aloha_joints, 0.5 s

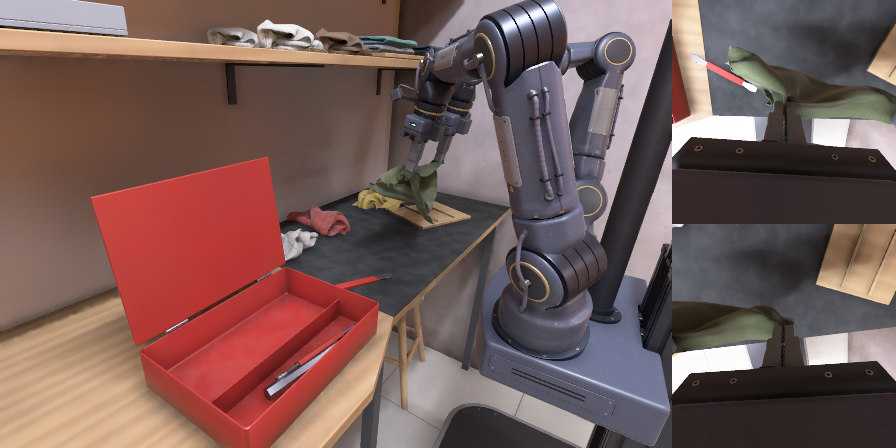R joints -27 3 3 104 -26 75 41, 382 -147 262, 21 -2 -98, -11 -99 0, 2. L joints -27 20 22 92 -30 77 48, 398 4 263, 21 -3 -98, -11 -99 0, 2. Torso joints 440. Base. Camera 57 845 471, 51 -77 -38, -83 -56 2
[-0.469, 0.353, 0.389, 1.607, -0.521, 1.338, 0.846, 0.02, -0.467, 0.045, 0.052, 1.807, -0.447, 1.309, 0.712, 0.02, 0.440, 0.000, 0.000, 0.000]

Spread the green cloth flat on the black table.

[-0.471, 0.352, 0.389, 1.604, -0.519, 1.346, 0.846, 0.02, -0.469, 0.044, 0.054, 1.805, -0.446, 1.317, 0.715, 0.01, 0.440, 0.000, 0.000, 0.000]
